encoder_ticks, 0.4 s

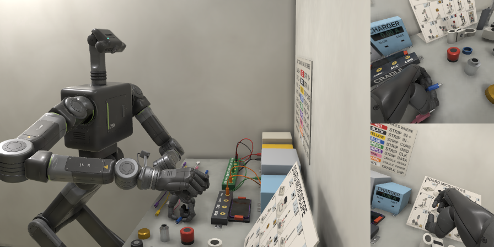R joints 41 76 -52 104 27 -7 70, 556 -336 936, 52 41 -75, 82 0 57, 9, tips 18 30 106, 18 64 108, 7 44 74, -10 41 66, -21 39 60. L joints 40 1 -72 89 8 -66 83, 416 -183 746, -5 -44 -90, -100 7 3, 7, tips 17 -31 106, 18 -63 107, 6 -43 74, -10 -40 66, -21 -39 60. Torso joints 265. Base. Camera 849 -1198 1339, -35 91 -21, 94 35 -5
2514,2914,1462,3235,2360,1965,2839,9,18,30,106,18,64,108,7,44,74,-10,41,66,-21,39,60,2509,2061,1231,3066,2134,1292,2995,7,17,-31,106,18,-63,107,6,-43,74,-10,-40,66,-21,-39,60,265,0,0,2048

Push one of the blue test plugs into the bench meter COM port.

2516,2915,1461,3235,2361,1966,2838,9,18,30,106,18,64,108,6,44,74,-10,41,66,-21,39,60,2504,2063,1229,3060,2134,1297,2995,1,18,-35,106,18,-59,108,6,-43,74,-10,-40,65,-22,-39,59,264,0,0,2048
